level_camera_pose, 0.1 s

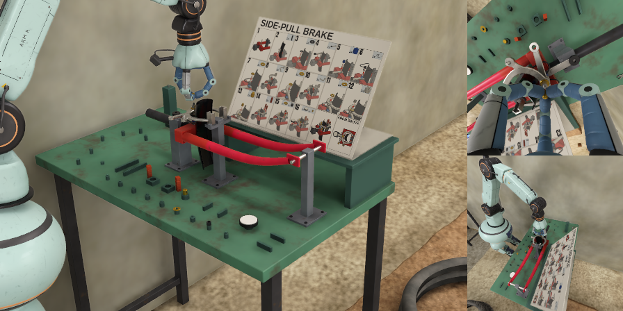R -125 616 1628, 0 100 0, 23 0 97, 5, tips 0 -10 132, 9 5 131, -10 6 131. Base. Camera 826, -1 43 90, 100 3 0
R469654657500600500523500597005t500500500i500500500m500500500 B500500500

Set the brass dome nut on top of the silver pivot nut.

R469654657500600500523500597000t500505496i493495495m508496495
